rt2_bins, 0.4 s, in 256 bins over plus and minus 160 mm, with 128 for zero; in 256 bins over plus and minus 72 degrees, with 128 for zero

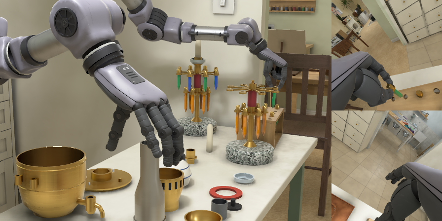R 600 -440 270, 0 0 -100, 100 0 0, 96, tips 15 -12 123, 26 105 124, 5 106 125, -16 106 122, -40 102 103. L 505 630 197, 0 1 -100, -89 -45 -1, 0, tips 13 -37 123, 21 -57 125, 5 -44 69, -11 -40 61, -27 -37 55. Base. Camera 989 -1107 506, -45 86 -22, 88 47 1

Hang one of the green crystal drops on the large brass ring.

0 128 128 128 128 128 128 0 128 128 128 128 128 128 128 128 128 128 128 128 128 128 128 108 101 185 128 128 128 254 128 128 128 128 128 128 128 128 125 128 127 125 128 127 126 128 128 128
